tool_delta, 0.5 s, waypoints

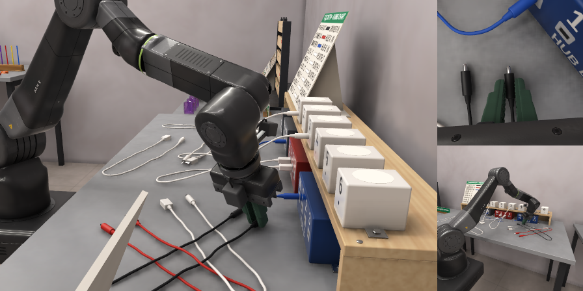R 75 344 702, 27 89 36, 80 0 -60, 11. Base. Camera 362, 0 28 96, 100 -1 0

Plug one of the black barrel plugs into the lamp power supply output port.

R511500467500500500497 B500500500
